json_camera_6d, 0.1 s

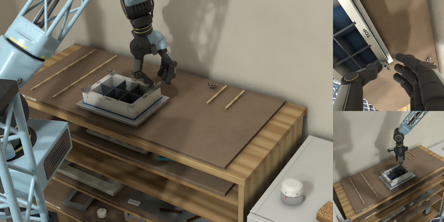R -33 -111 1849, 22 79 58, 88 -41 22, 30, tips 0 -28 176, 30 25 178, 0 26 178, -30 25 178. Camera 1010, -6 -84 -54
{"arm": {"position": [-0.033, -0.111, 1.849], "rotation": [-0.414, -0.464, 0.783, 0.884, -0.410, 0.224], "gripper": 0.030, "thumb": [0.000, -0.028, 0.176], "index": [0.030, 0.025, 0.178], "middle": [0.000, 0.026, 0.178], "ring": [-0.030, 0.025, 0.178]}}

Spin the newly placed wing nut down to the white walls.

{"arm": {"position": [-0.029, -0.123, 1.868], "rotation": [-0.413, -0.465, 0.783, 0.885, -0.409, 0.224], "gripper": 0.032, "thumb": [0.000, -0.030, 0.176], "index": [0.030, 0.025, 0.178], "middle": [0.000, 0.026, 0.178], "ring": [-0.030, 0.025, 0.178]}}
